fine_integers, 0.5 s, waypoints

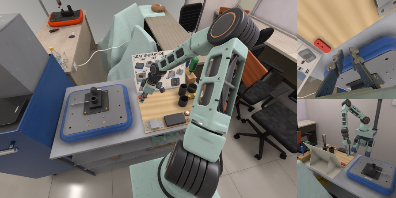R 525 37 109, 14 32 -94, -93 37 -1, 20. Base. Camera -6 118 773, 61 -14 -78, -23 -97 0
52458,3698,10857,-15921,23379,2673,1969,0,0,0

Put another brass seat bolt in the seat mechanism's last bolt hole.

42000,-13168,9006,-14656,23566,2949,1969,-2,-22,1
